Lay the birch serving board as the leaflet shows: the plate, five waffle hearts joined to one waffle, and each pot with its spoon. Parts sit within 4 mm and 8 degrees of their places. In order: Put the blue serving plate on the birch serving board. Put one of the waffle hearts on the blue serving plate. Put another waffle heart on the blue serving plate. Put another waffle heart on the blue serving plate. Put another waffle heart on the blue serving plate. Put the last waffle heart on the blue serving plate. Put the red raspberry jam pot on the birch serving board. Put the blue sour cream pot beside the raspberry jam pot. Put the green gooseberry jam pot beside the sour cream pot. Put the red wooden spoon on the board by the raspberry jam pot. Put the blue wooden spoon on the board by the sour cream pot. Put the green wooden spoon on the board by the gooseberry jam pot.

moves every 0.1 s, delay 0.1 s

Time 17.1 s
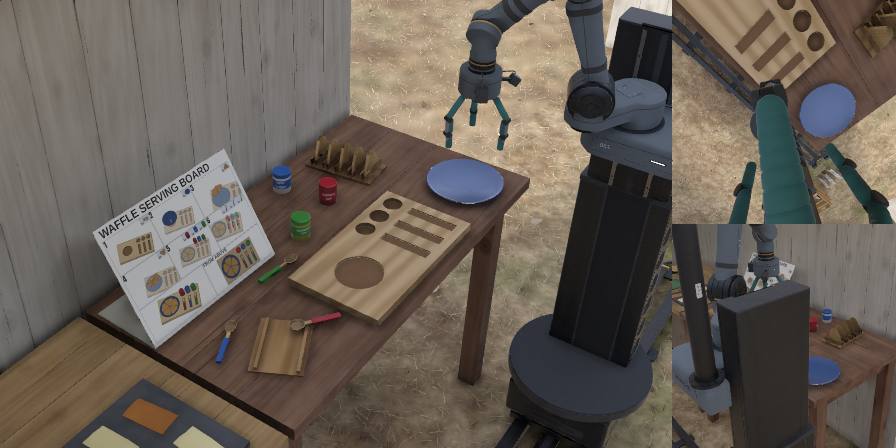C537 R587798730500600500418500557128e633688720

hold
B500500499
B501500496
B501500491
B502500486
B503500482
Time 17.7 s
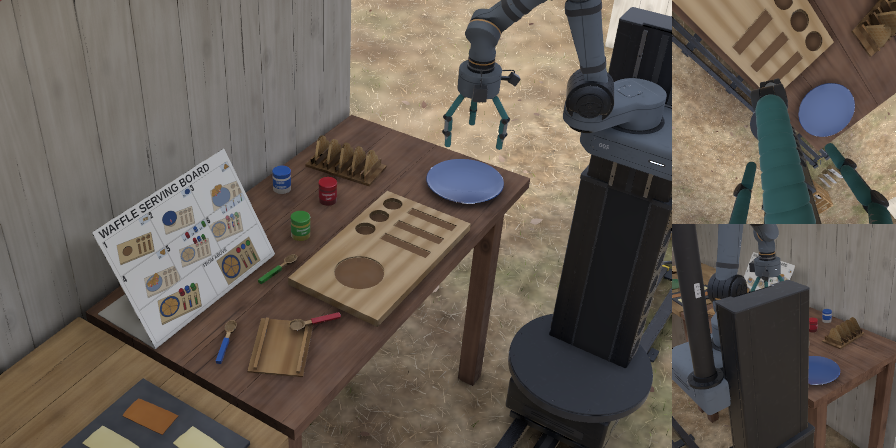C537 R586798732500600500419500559128e632688721

B504500478
B504500473
B505500469
B507501465
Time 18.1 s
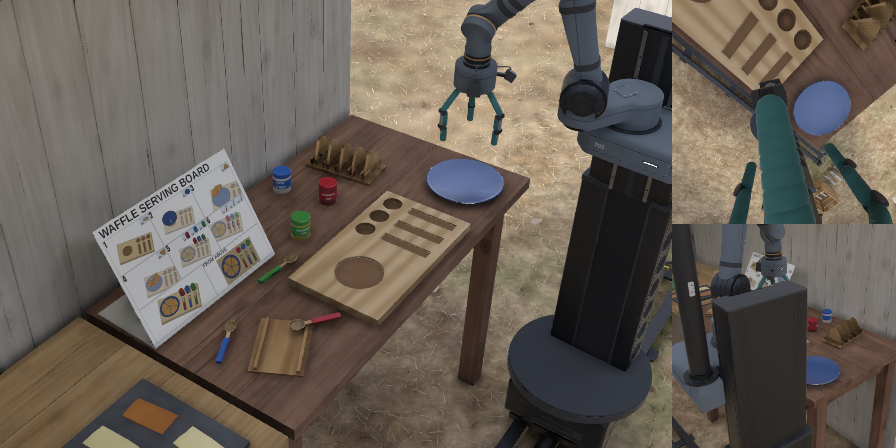C537 R584798739500600500424500565128e629688724

B508501461
B510501457
B511502453
B513502449
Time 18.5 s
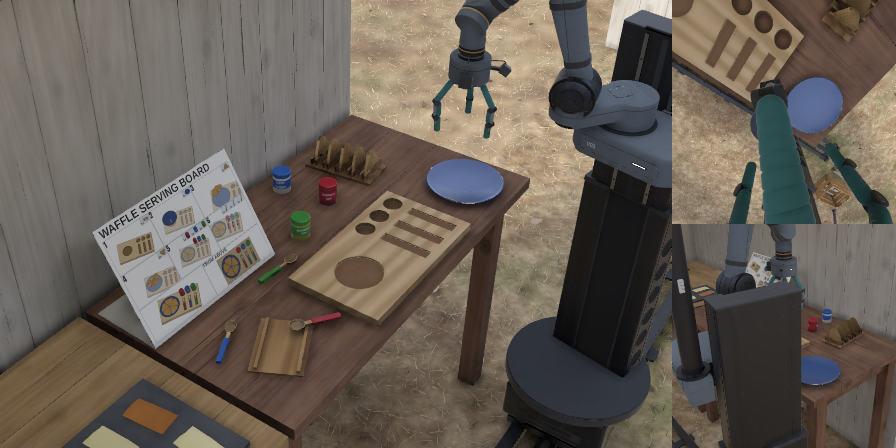C537 R582798749500600500433500574128e625688729

B515503445
B517505442
B518506439
B520507436
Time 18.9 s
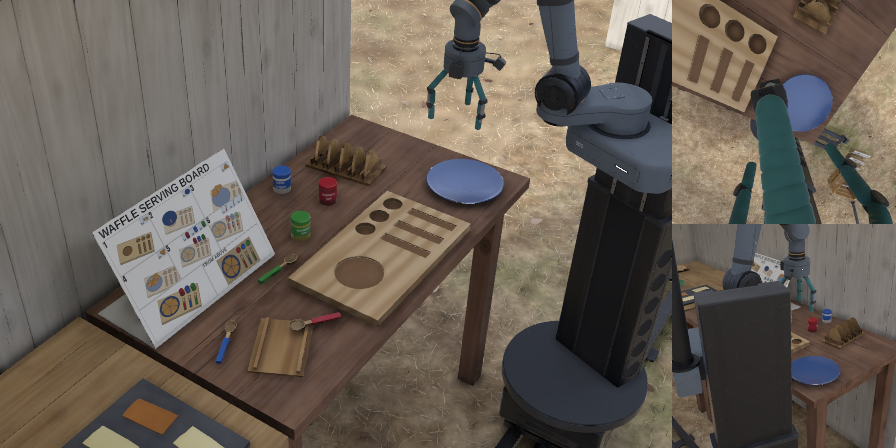C537 R581798762500600500446500584128e619688734

B522509433
B524511430
B526513427
B527517424
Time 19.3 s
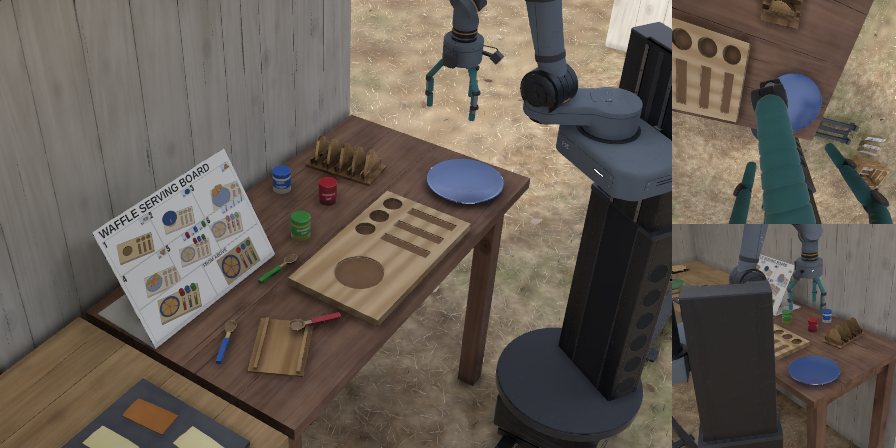C537 R582798774500600500465500594128e614688739

B528520422
B529522420
B529525419
B529528417
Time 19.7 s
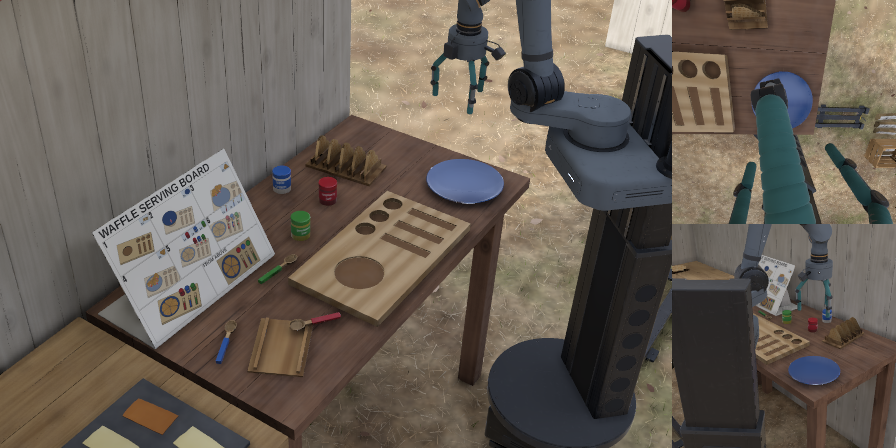C537 R587798783500600500488500599128e610688741

B529532416
B527535414
B526537413
B524540412
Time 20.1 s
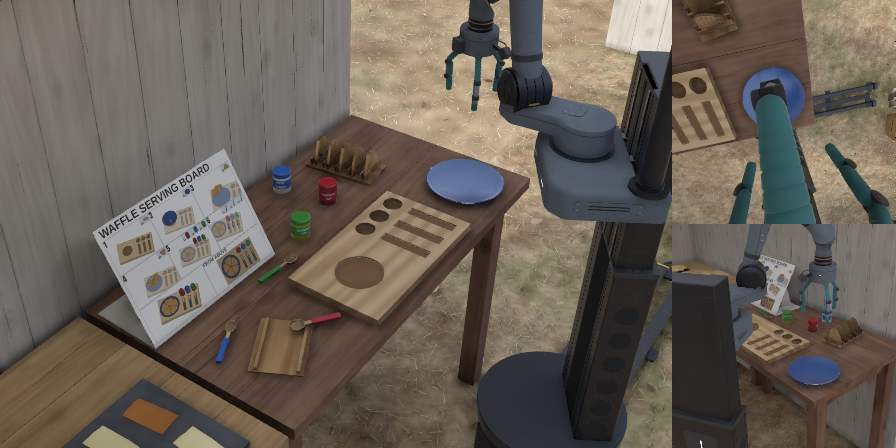C537 R596798786500600500514500599128e607688740

B521543412
B519544412
B517545412
B513546411
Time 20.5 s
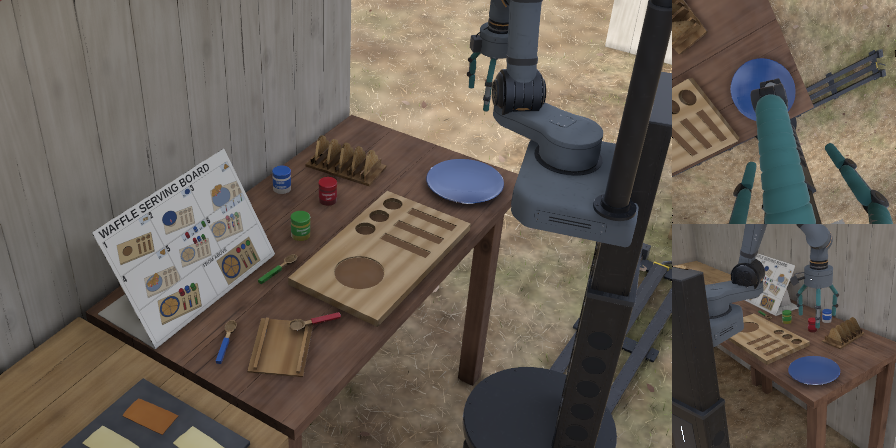C537 R610798782500600500539500592128e608688735

B509546412
B507546412
B504545414
B500544415
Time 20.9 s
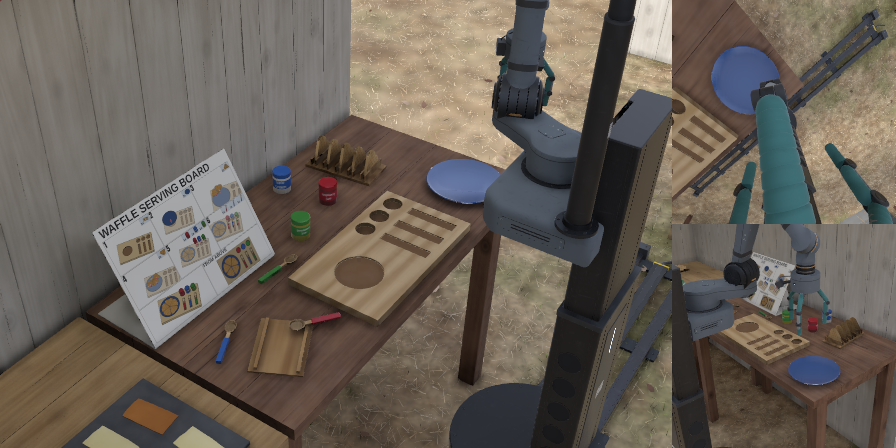C537 R626798772500600500562500578128e612688727

B497542416
B495540418
B494538419
B492535421
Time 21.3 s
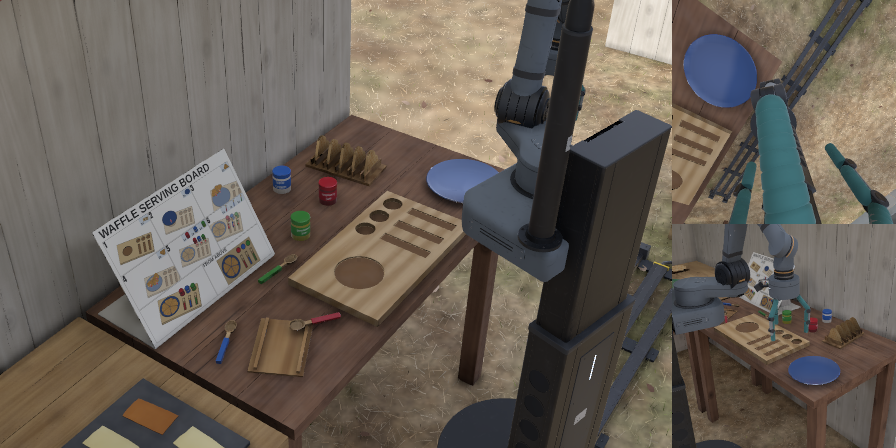C537 R644798755500600500581500558128e618688717

B489532423
B489529426
B489526428
B488523431
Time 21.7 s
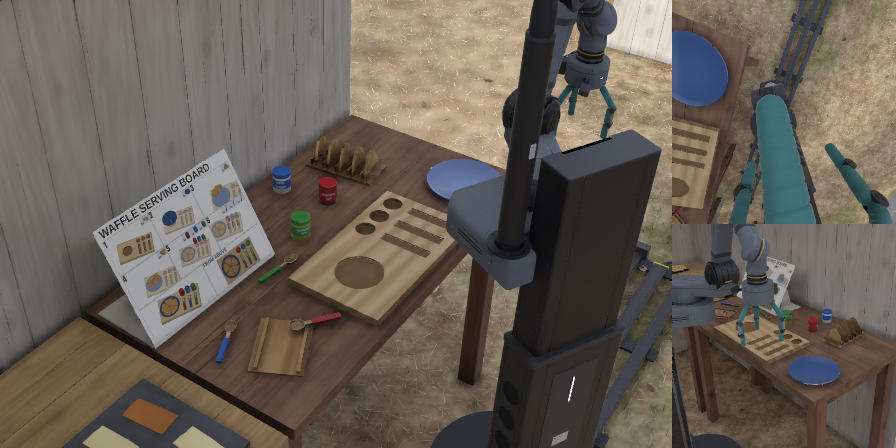C537 R658798739500600500591500542128e625688705

B488521434
B488518437
B489515440
B490513444
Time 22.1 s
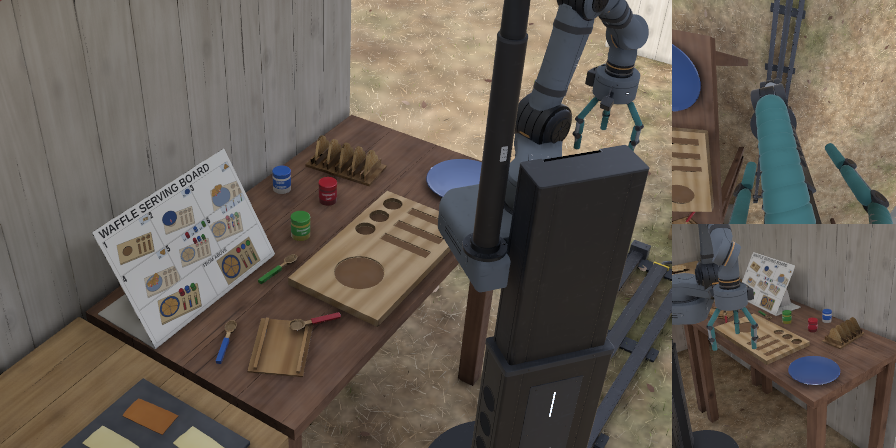C537 R670798722500600500597500524128e632688695

B490511447
B491509451
B492508455
B493506459
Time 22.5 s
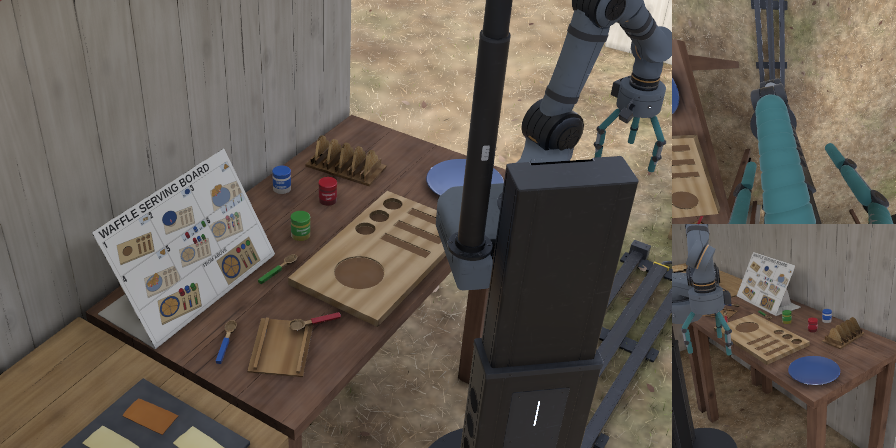C537 R680798708500600500600500509128e638688687

B494505462
B495504467
B495503471
B496503475
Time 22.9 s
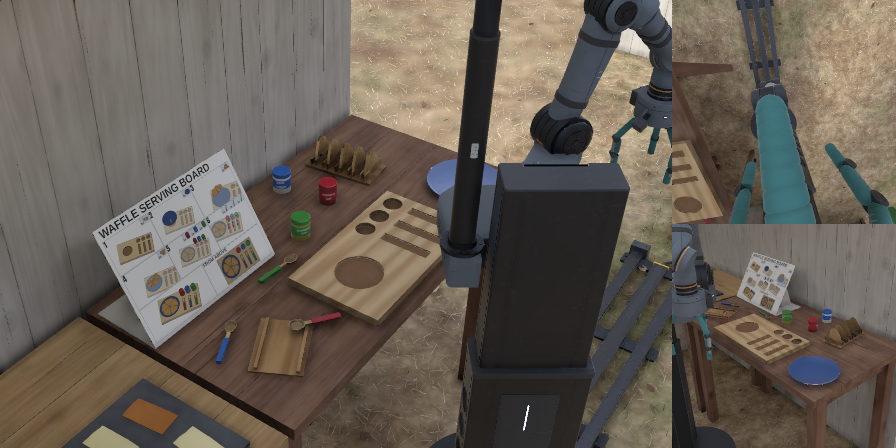C537 R686798698500600500600500499128e642688681

B497503480
B498501485
B499500489
B499501493
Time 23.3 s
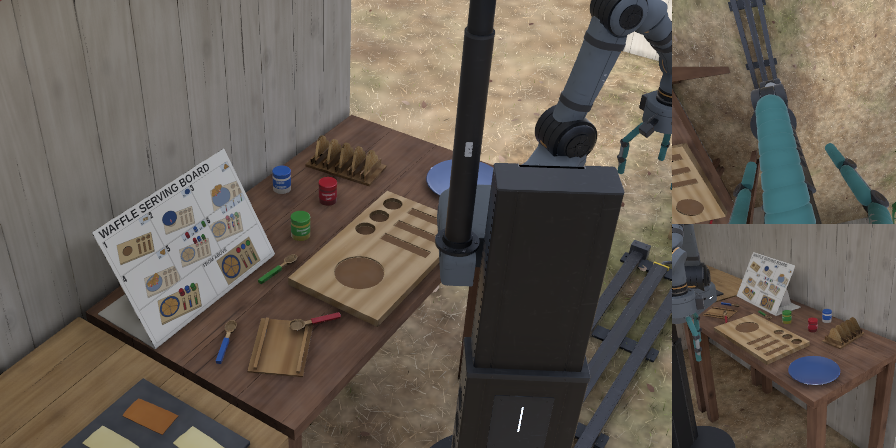C537 R689798693500600500600500494128e644688678

hold
hold
hold
hold
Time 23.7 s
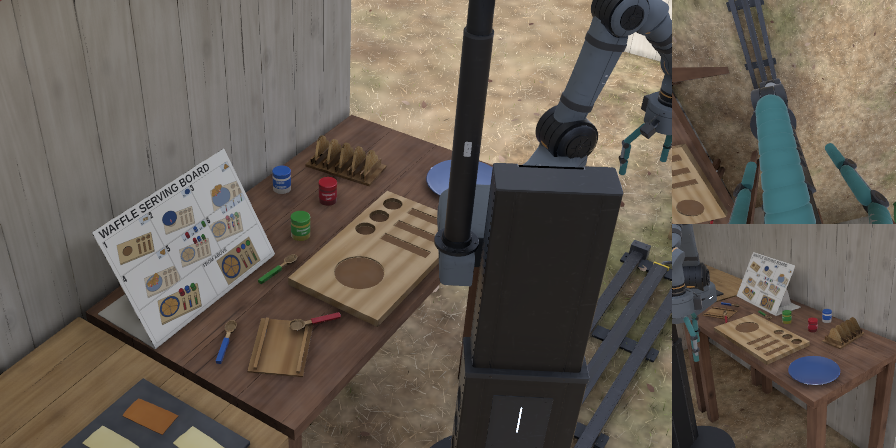C537 R689798692500600500600500493128e644688678

hold
R500504500e500504500
R500511500e500511500
R500518500e500518500
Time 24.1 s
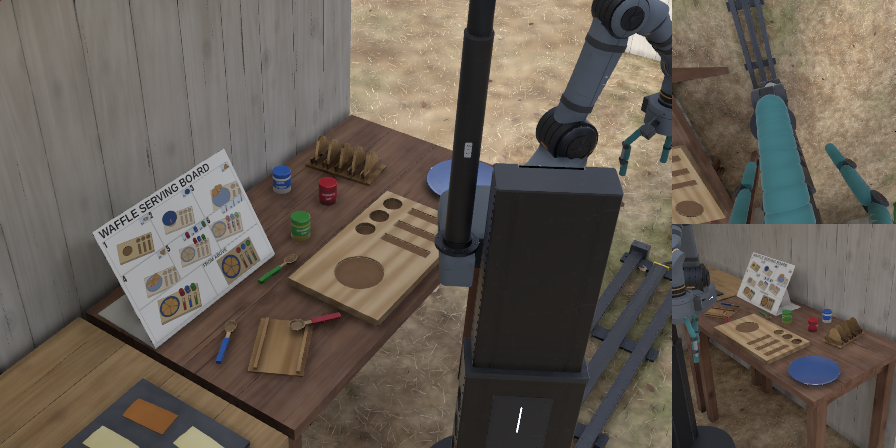C537 R689800692500600500600500493128e644690678

R500523500e501521500
R500526500e503522501
R499525500e503522501
R499522500e500521500
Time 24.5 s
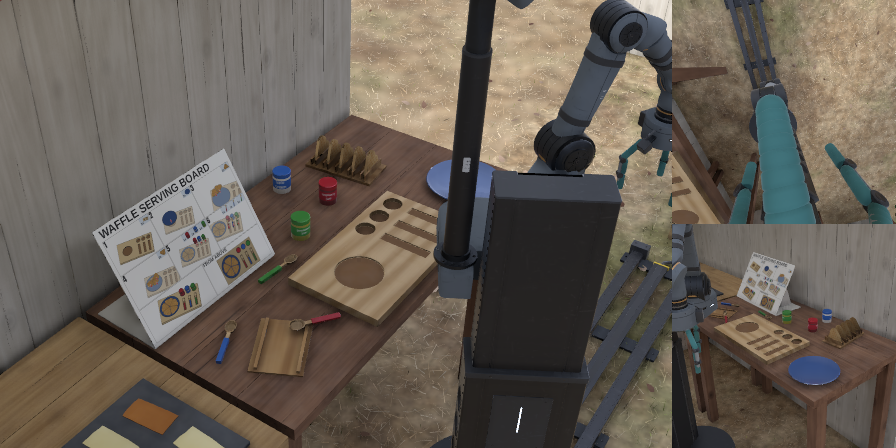C537 R689811692500600500600500493128e645699678

R500520500e499521500
R500520500e499521500
R500521500e500521500
R500521500e500521500
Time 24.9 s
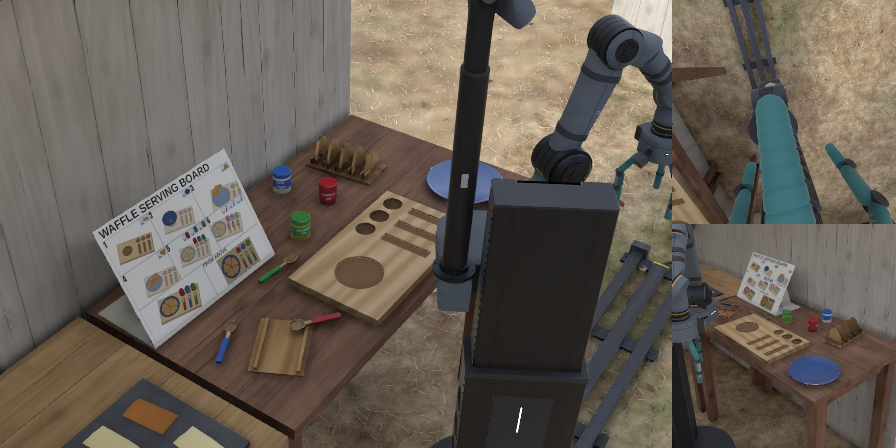C537 R689820692500600500600500493128e645709678

R500521500e500521500
R500520500e499521500
R500519500e499521499
R500515500e497520498
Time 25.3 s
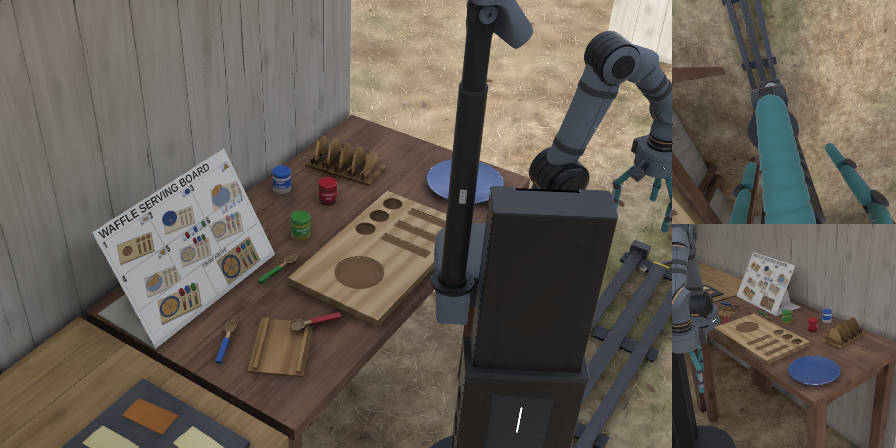C537 R689829692500600500600500493128e645718678

R500510500e497514499
hold
hold
hold
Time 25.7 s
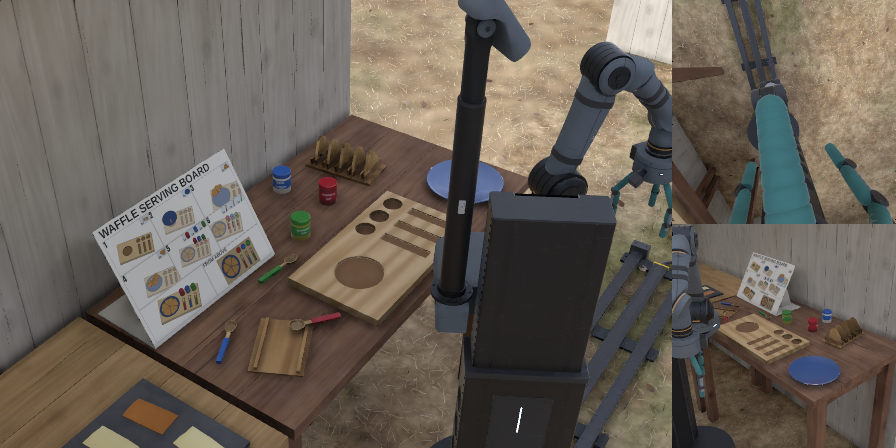C537 R689831692500600500600500493128e644721678

hold
R500500500
hold
R500501504
R499502512501502500500
R498503522502503500500
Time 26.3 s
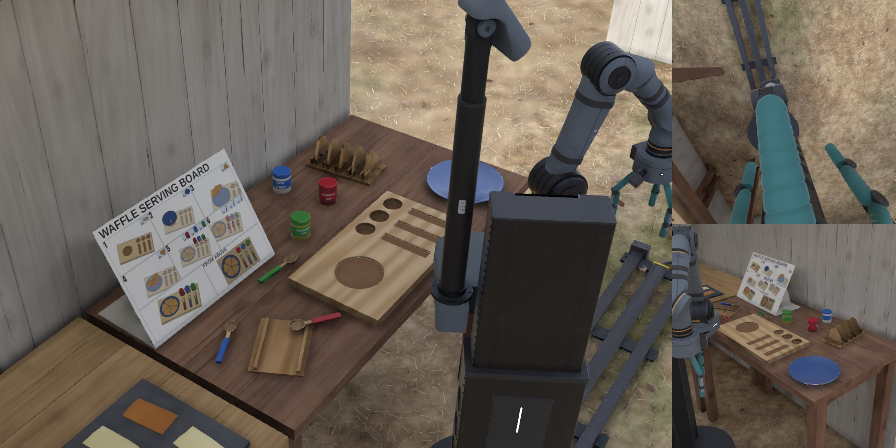C537 R689831694500600500600500493128e644721679

R495505532503504501500e505502508
R492506540504505501500e507502510
R488507546505506502500e506503513
R481508552505507502500e504504517
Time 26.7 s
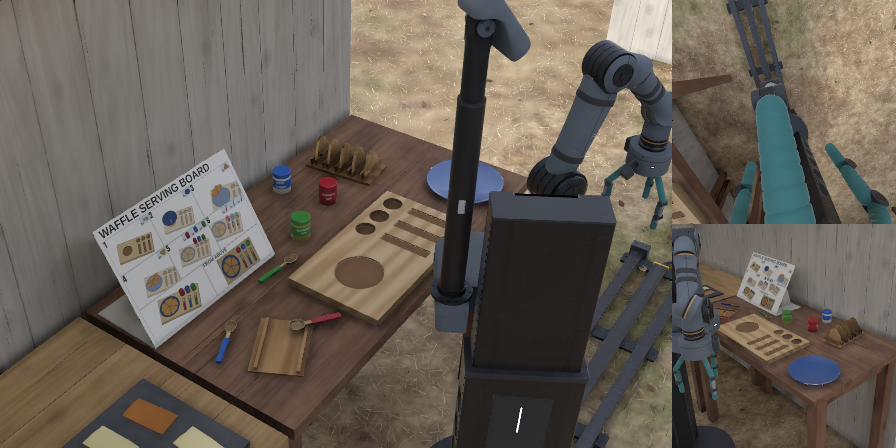C537 R687833708499600504599502486128e647722684

R474509557505509503500e502505520
R467509559505509504500e500505523
R459510558505510505500e497506524
R452510555505510506500e494506525
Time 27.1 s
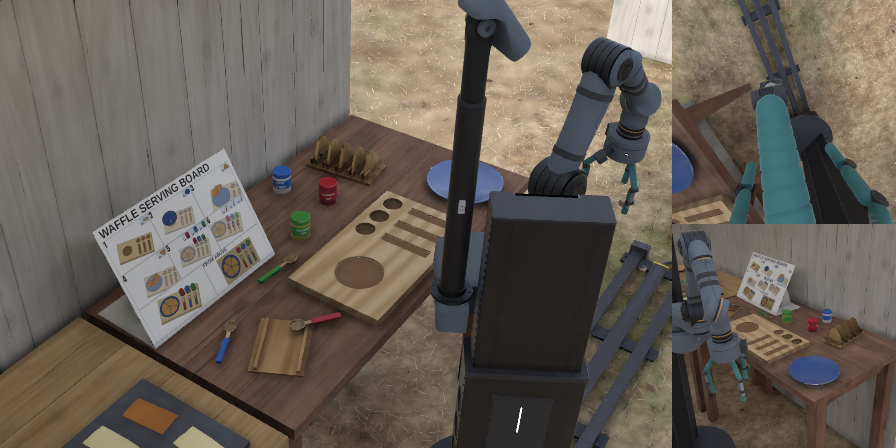C537 R674837732495599510596507474128e647725695

R446510551504510507500e491507525
R442510546503510507500e488508524
R440511538502510507500e485508522
R440510531501509507500e483507520
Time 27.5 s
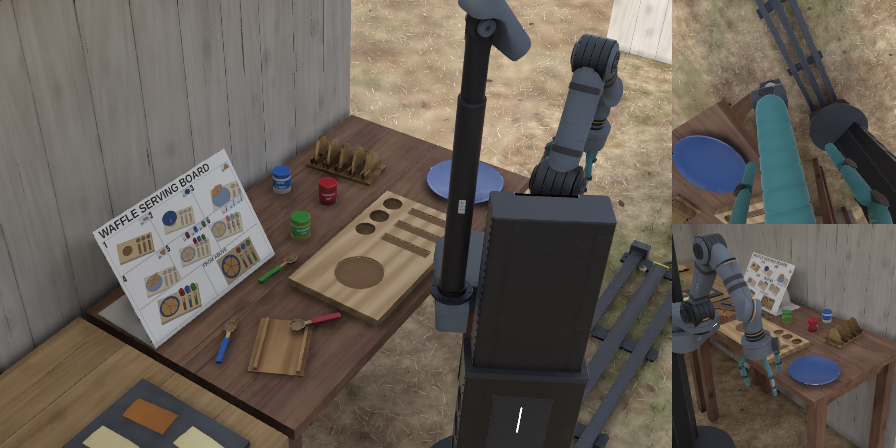C537 R651842753488598514590516460128e641728706

R443509524500508507500e483507517
R448508518500508506500e484506513
R455506512500507505500e485505510
R464505507499505505500e488504507
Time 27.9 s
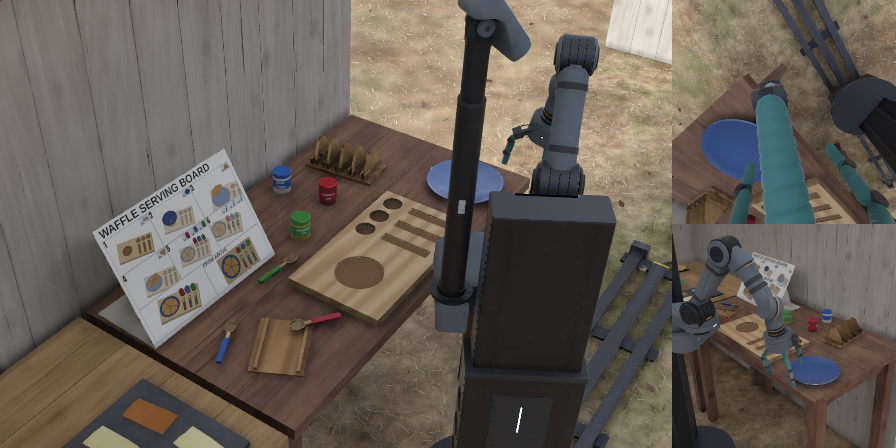C537 R628846763482597515583523449128e633731712

R473504504500503504500e491504505
R484503502500502502500e495502502
R493501501
hold
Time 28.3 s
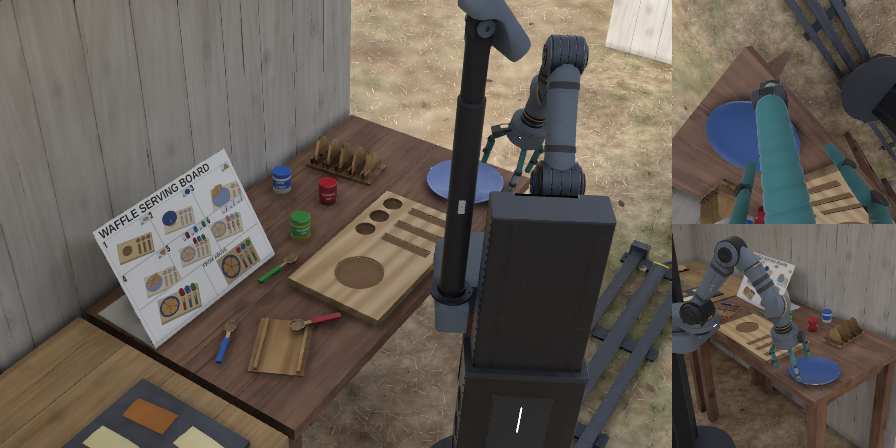C537 R618848764479597515579525445128e630732714

hold
R500499500500500500460
R500499500500500500460
R500500500500500500460
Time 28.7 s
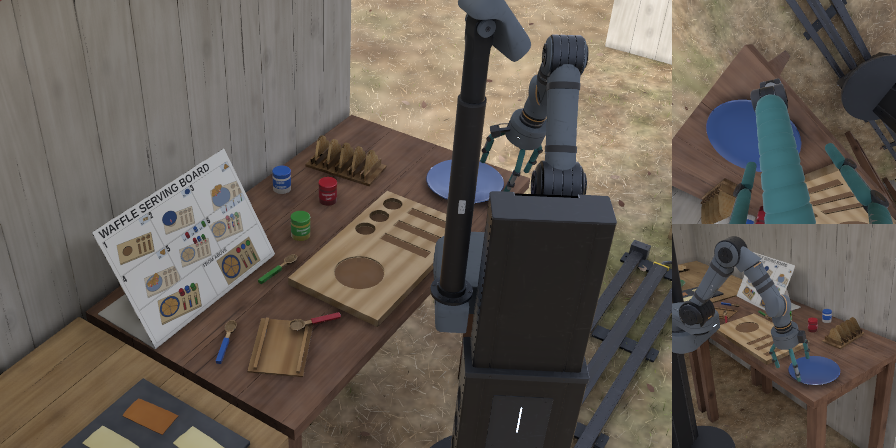C537 R618847764479597515579525445126e630732714

R500501500500500500460
R500500500500500500460
R500500500500500500460
R500500500500500500460
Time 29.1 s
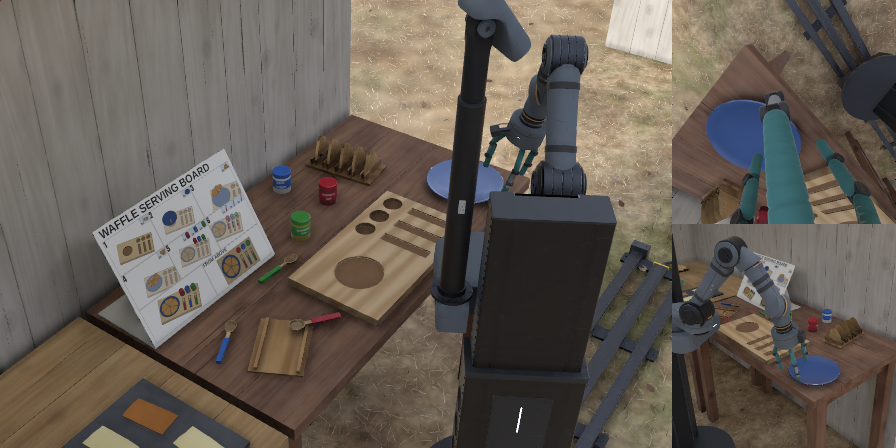C537 R618847764479597515579526445094e631732714

R500500500500500500460
R500500500500500500460
R500500500500500500463
hold
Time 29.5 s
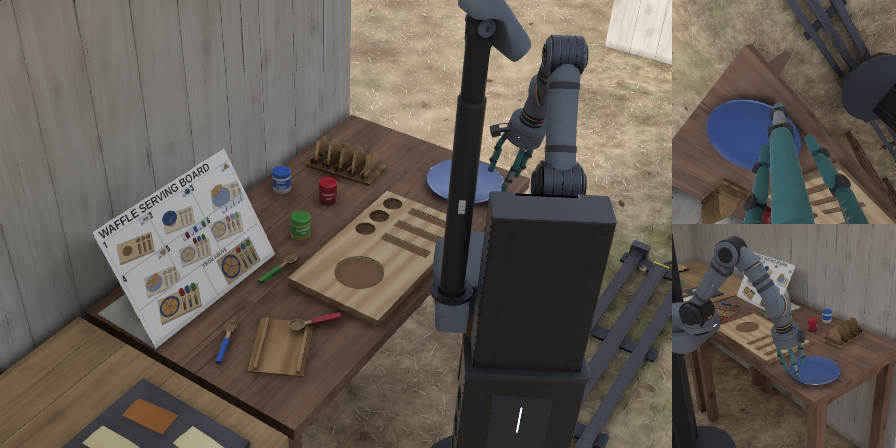C537 R618847764479597515579526444058e631732714

hold
hold
hold
hold
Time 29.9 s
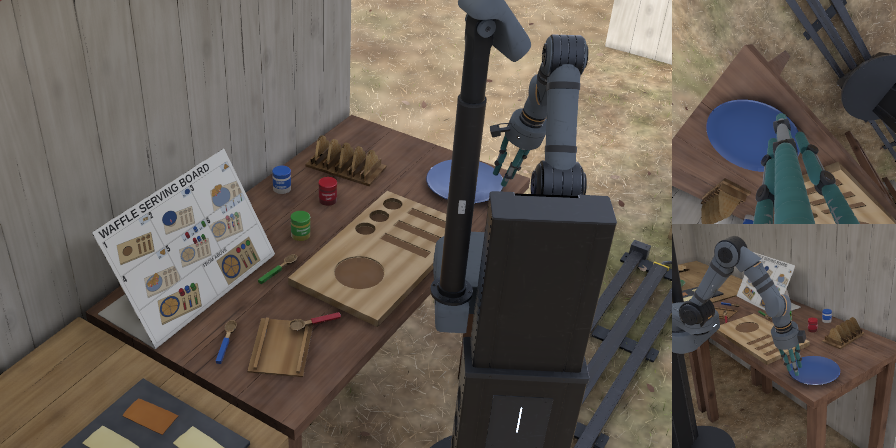C537 R618847764479597515579526445034e631732714

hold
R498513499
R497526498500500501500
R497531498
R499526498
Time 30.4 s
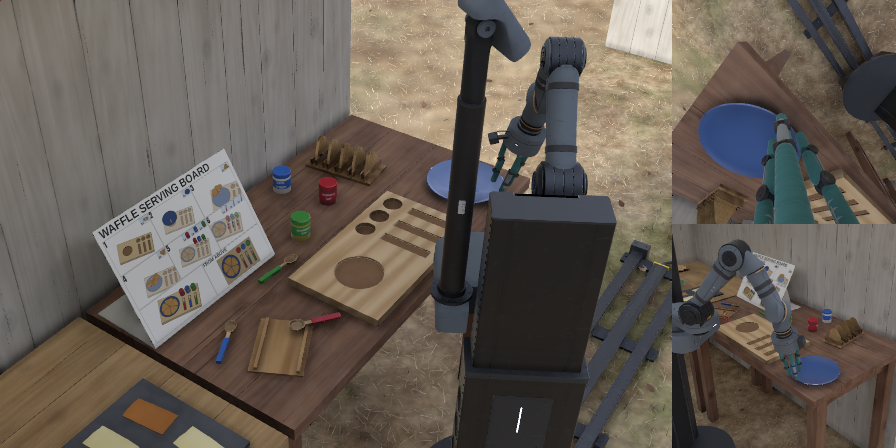C537 R617856764478597514579526445034e631737719

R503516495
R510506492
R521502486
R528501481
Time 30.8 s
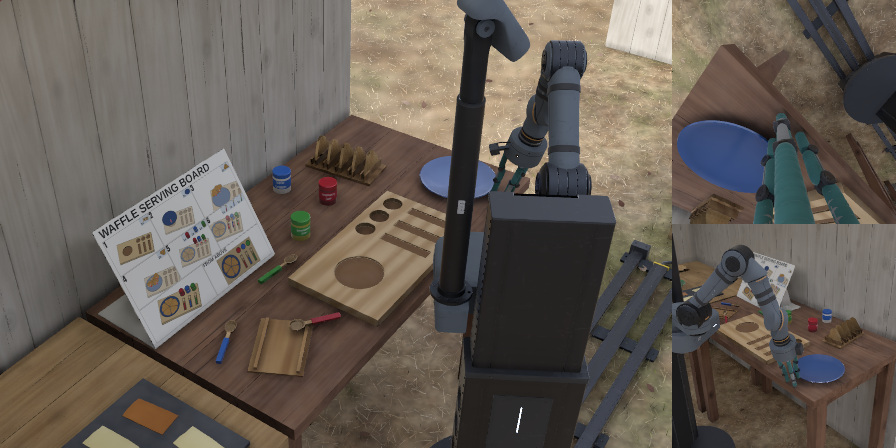C537 R621861761478597515579526445034e635739719

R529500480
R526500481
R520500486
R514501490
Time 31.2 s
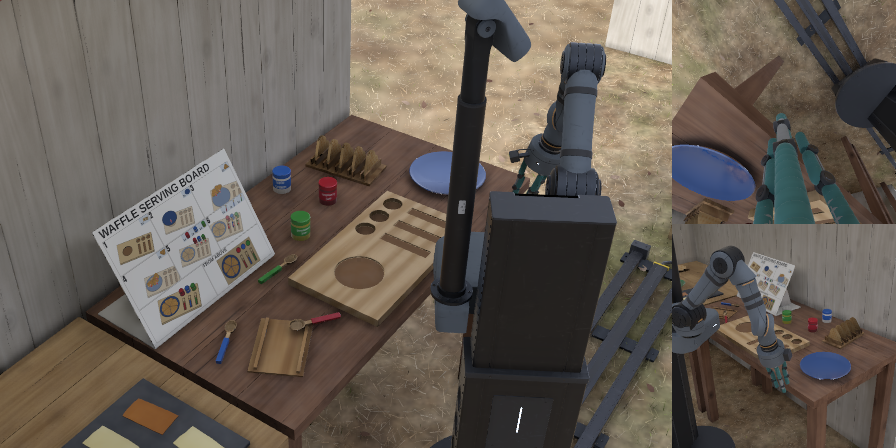C537 R632861753478596515579527445034e643737714

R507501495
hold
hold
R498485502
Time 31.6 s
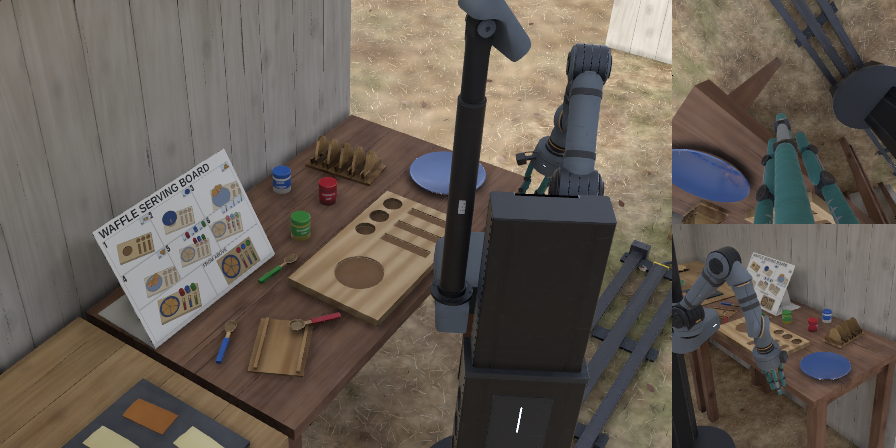C537 R634861751478596515579526445034e645737713

R494472505500500499500
R476475518500499499500
R457486531499499500500
R450492538
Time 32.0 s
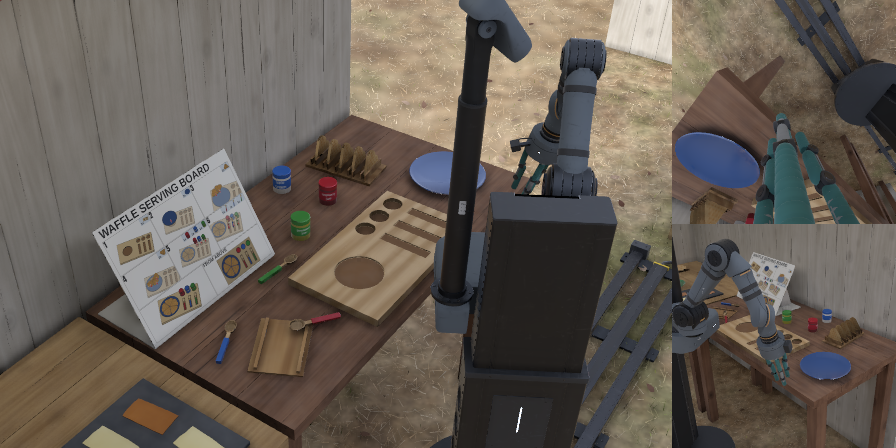C537 R624851759478597515579526445034e636733713

R454494536
R464494527
R475495519501501501500
R487497510
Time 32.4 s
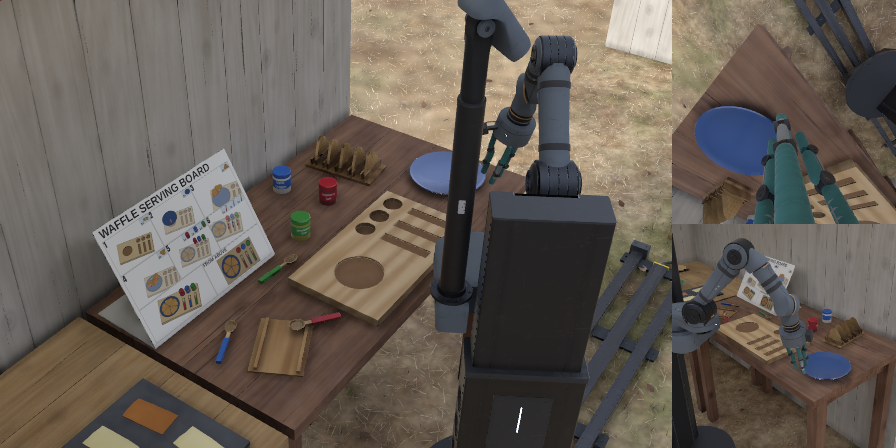C537 R608849771478597514579526445034e624735720

R496499504
R500500500501500500500
hold
hold
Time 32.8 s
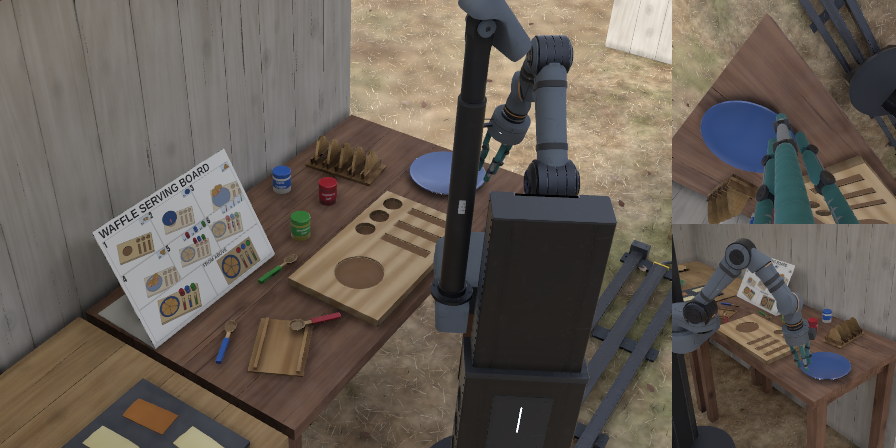C537 R607849772478596515579526445034e624735720

R497513503
R494526505
R495529504500500499500
R500522501
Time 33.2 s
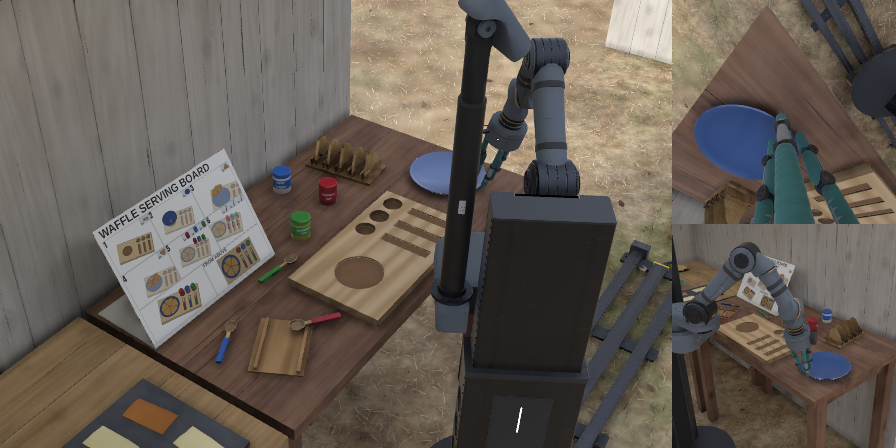C537 R605857773479597514579526444034e622740725

R509511493501500500500
R519503487
R528500482
R533500477
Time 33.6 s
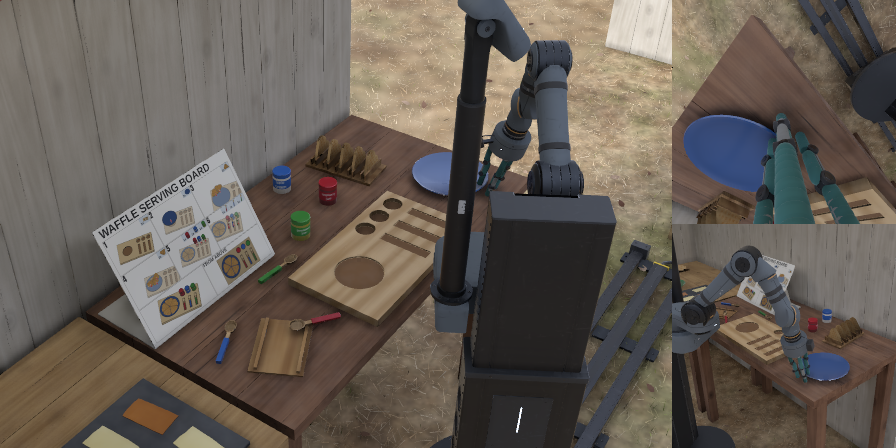C537 R612860769479596515579526445035e628740724

R536501475
R536501475
R534501476
R531501478
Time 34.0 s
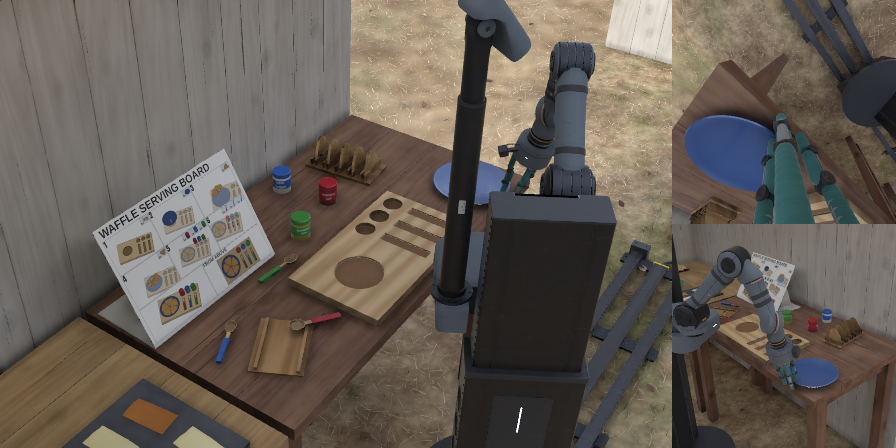C537 R627860758478596516579527445035e639738717

R524501483
R516501488
R508501494
hold
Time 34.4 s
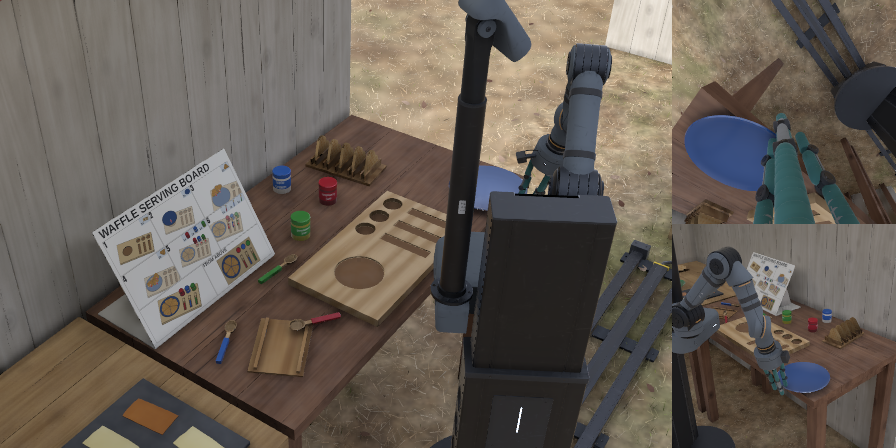C537 R635860753478596516579527445035e645738713

hold
R500501500
R500501500500500501507
R500502500503500506500
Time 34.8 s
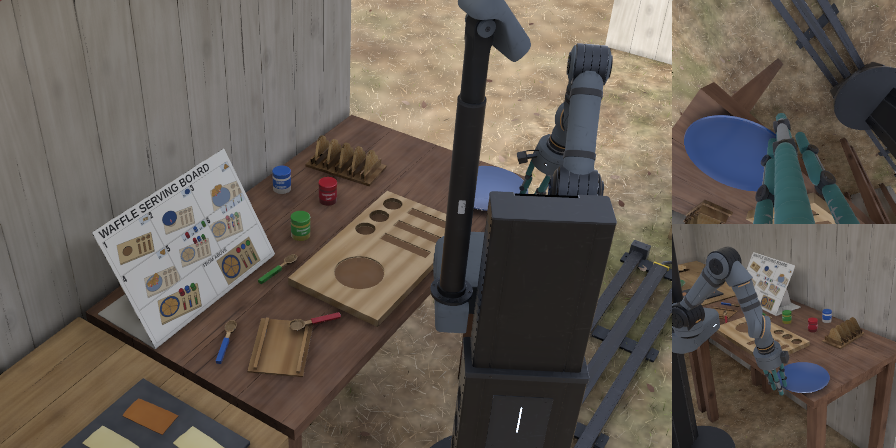C537 R635860753478596516579527445036e646738713

R499503500507500511500
R500501501511500515500
R499500502512500516500e533522480
R498501503512500516500
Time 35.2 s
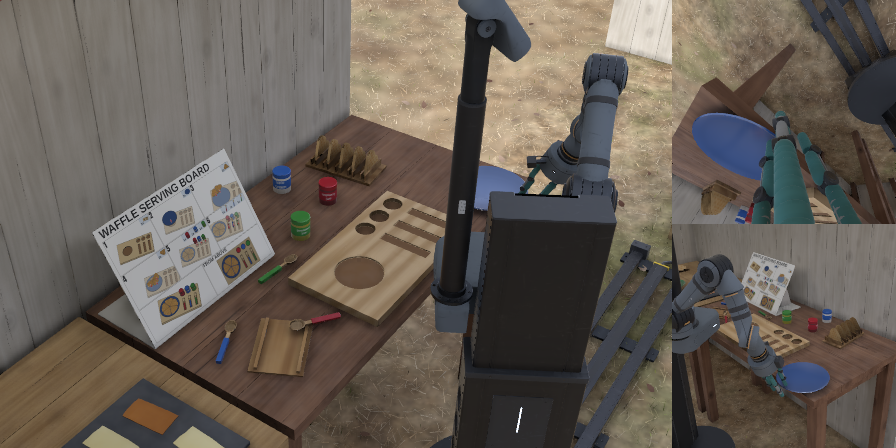C537 R634862753460588527572548450042e657744707

R497502503512500516500
R497503504512500517500
R497503504512500517500
R497503504512501517500
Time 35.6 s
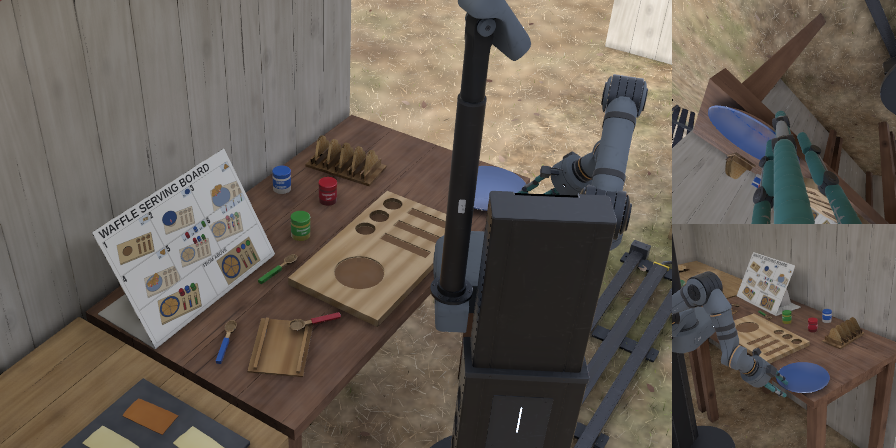C537 R633863754442571540558571459042e668756704

R497503504512501516500
R496503504512500516500
R496502503512500516500
R496502503511500516500
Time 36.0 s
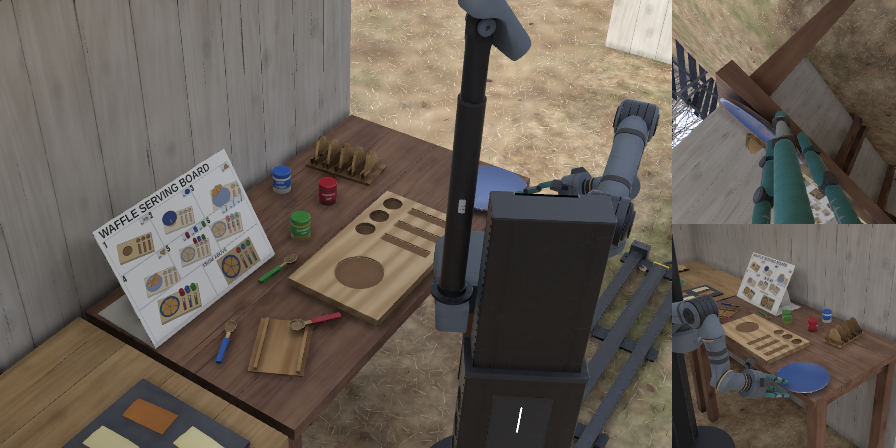C537 R631864755428548550539588473042e677772703

R496502503511501516500
R495501504511501516500
R496500504511500515488
R497499502507500510500
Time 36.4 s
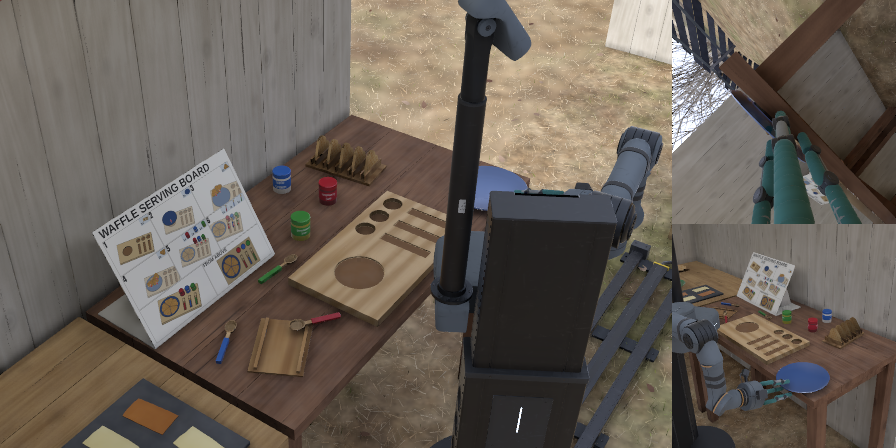C537 R629865757420522556518598488041e682791703

R498498501
hold
R500499500
hold
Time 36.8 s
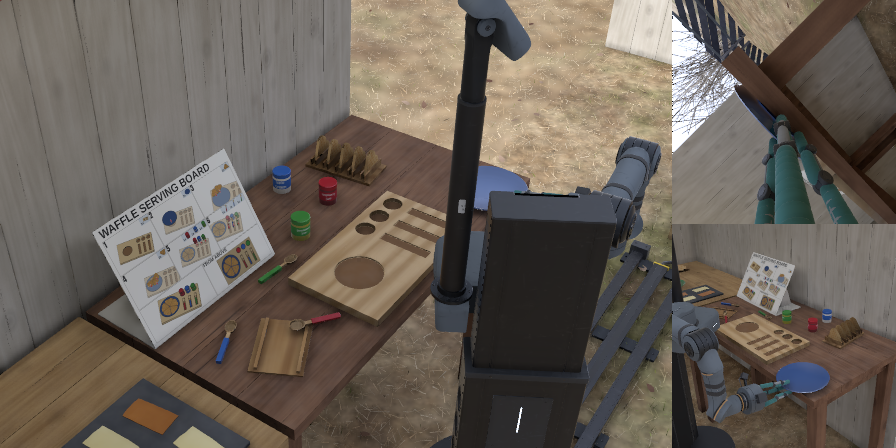C537 R629864757419518556515598490030e682793703

R500500500500500500484
hold
hold
hold
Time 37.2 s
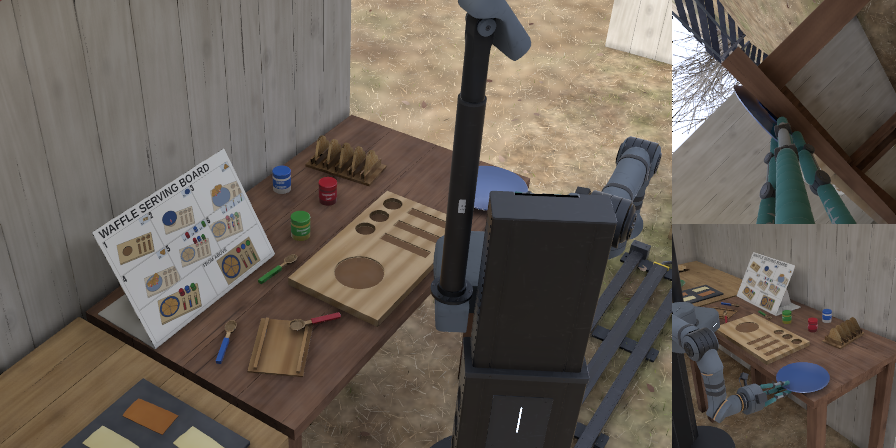C537 R629864757419518556515598490018e682793703

hold
hold
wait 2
R500488500502500503500
R500477500504500506500
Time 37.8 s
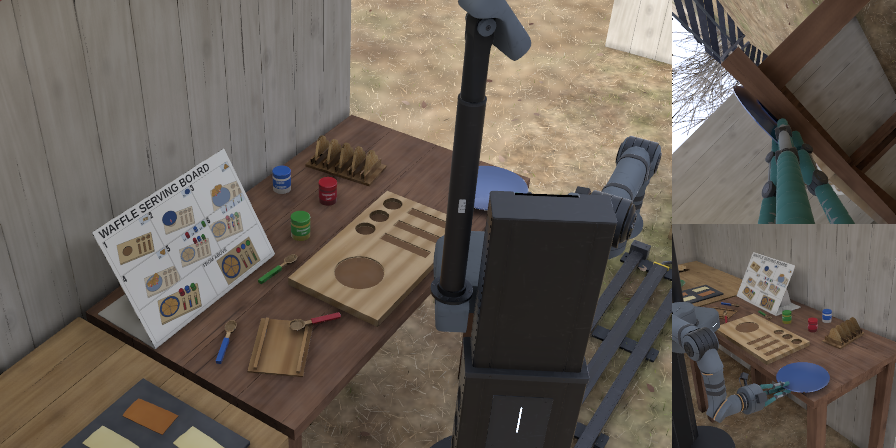C537 R628863757419517556514598490018e682792703

R499470499506500508500
R496470496506498508500
R483475487504494506500
R469482477502490504500
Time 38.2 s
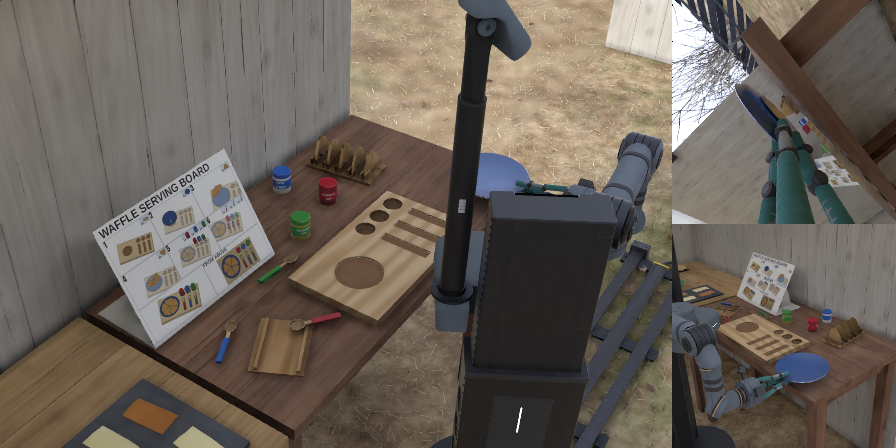C537 R626851755416508554507600496018e681788702

R460488470501487502500
R460490469501486502500
R460491469501486502500
R460492469501486502500
